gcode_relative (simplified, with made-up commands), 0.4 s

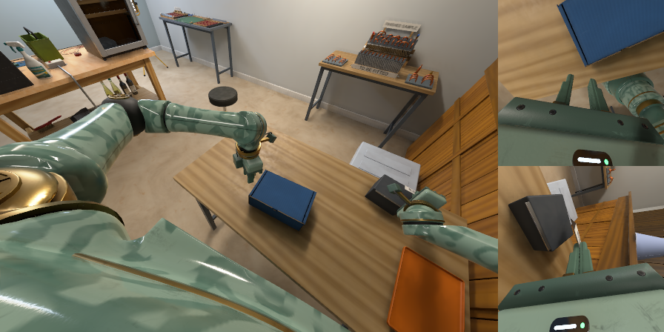R 610 -343 164, 85 -31 -42, 40 -14 91, 0. L 402 193 191, 0 0 -100, -65 -76 0, 28. Base. Camera 105 36 663, 55 29 -78, 46 -89 0

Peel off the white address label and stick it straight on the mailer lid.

T1 G91 G1 X-24.0 Y51.3 Z-1.2 A-0.2 B0.5 C16.1 S0.0
T2 G91 G1 X8.6 Y-6.7 Z-6.5 A0.0 B0.1 C5.9 S28.4
